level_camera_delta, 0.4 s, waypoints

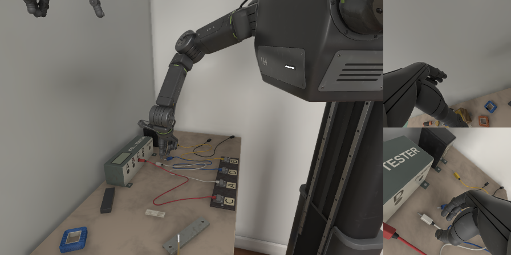R -107 432 773, -14 98 -15, 29 18 94, 24, tips 13 21 104, 20 58 105, 5 57 105, -9 34 55, -18 33 50. L -214 -44 431, 0 100 0, 100 0 9, 81, tips 13 10 103, 18 -89 104, 3 -90 105, -11 -90 102, -24 -88 86. Base. Camera 487, 0 37 93, 100 -1 0

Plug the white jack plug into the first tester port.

R491522505515499495501t500500500i500500500m500500500r500500501l500500500 L501500501 B500500500
